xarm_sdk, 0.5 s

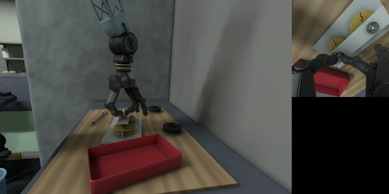R 632 185 103, 0 0 -100, 83 56 0, 8, tips 0 -18 158, 30 97 176, 0 14 161, -30 95 176. Camera 629 -373 299, 16 96 -21, 99 -16 2
arm.set_servo_cartesian([631.7, 184.5, 103.4, -179.9, 0.2, 124.3])
arm.set_gripper_position(45)
arm.move_thumb(0.0, -17.9, 158.3)
arm.move_index(30.3, 96.6, 175.8)
arm.move_middle(0.0, 13.5, 160.7)
arm.move_ring(-30.3, 94.6, 176.3)

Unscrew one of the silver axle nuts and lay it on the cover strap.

arm.set_servo_cartesian([632.9, 183.9, 103.5, -180.4, 0.0, 130.9])
arm.set_gripper_position(64)
arm.move_thumb(0.0, -20.0, 158.6)
arm.move_index(30.3, 96.6, 175.3)
arm.move_middle(0.0, 15.4, 160.7)
arm.move_ring(-30.3, 94.7, 175.7)
